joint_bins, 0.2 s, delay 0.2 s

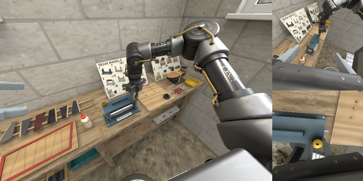R joints 115 16 -115 95 -70 22 -45, 543 -143 960, 0 0 -100, 54 -84 0, 29. L joints 168 73 -126 142 -34 23 -56, 375 212 1217, 42 -75 -51, -88 -47 -3, 110. Torso joints 673. Base. Head -17 40. Camera 131 -25 1378, 73 -22 -65, -29 -96 0

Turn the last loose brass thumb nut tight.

129 128 126 129 131 128 211 0 128 128 128 129 128 128 128 255 129 128 128 128 128 128
